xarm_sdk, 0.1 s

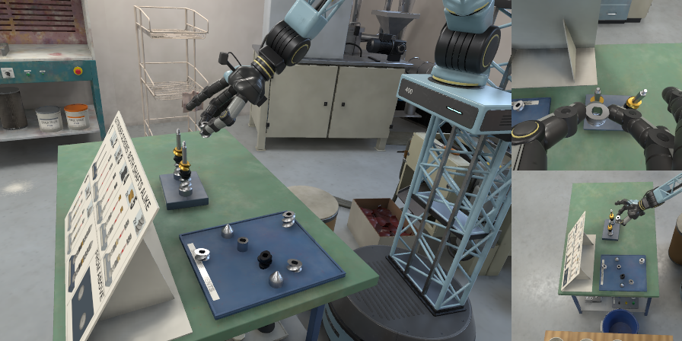R 843 85 221, 71 7 -70, 10 -100 0, 24, tips 0 -25 175, 30 94 176, 0 23 177, -30 95 176. Camera 948 927 532, -24 -86 -46, -97 24 6
arm.set_servo_cartesian([842.7, 85.3, 221.4, -179.9, -45.7, 5.5])
arm.set_gripper_position(133)
arm.move_thumb(0.0, -24.5, 174.9)
arm.move_index(30.3, 94.2, 176.2)
arm.move_middle(0.0, 22.7, 177.2)
arm.move_ring(-30.3, 95.2, 176.4)

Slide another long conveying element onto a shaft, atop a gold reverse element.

arm.set_servo_cartesian([846.8, 34.4, 224.6, -179.9, -45.4, 8.4])
arm.set_gripper_position(53)
arm.move_thumb(0.0, -8.0, 168.3)
arm.move_index(30.3, 94.8, 176.3)
arm.move_middle(0.0, -2.9, 167.1)
arm.move_ring(-30.3, 95.9, 175.9)
